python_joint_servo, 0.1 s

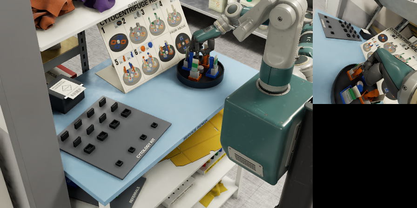R joints 73 73 -86 73 142 -58 -74, 548 -364 112, 8 26 -96, 58 77 26, 0, tips 21 44 81, 17 47 124, 6 43 75, -10 40 66, -23 39 60. Torso joints 691. Base. Camera -343 833 1113, 52 -56 -64, -74 -68 0
arm.servo_j([1.282, 1.269, -1.498, 1.269, 2.473, -1.006, -1.283])
arm.gripper.move(0.000)
arm.move_thumb(0.021, 0.044, 0.081)
arm.move_index(0.017, 0.047, 0.124)
arm.move_middle(0.006, 0.043, 0.075)
arm.move_ring(-0.010, 0.040, 0.066)
arm.move_little(-0.023, 0.039, 0.060)
torso.move(0.691)
base.move(0.000, 0.000, 0.000)

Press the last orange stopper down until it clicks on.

arm.servo_j([1.251, 1.249, -1.518, 1.247, 2.466, -0.993, -1.306])
arm.move_index(0.016, 0.051, 0.125)
arm.move_ring(-0.010, 0.040, 0.067)
torso.move(0.689)
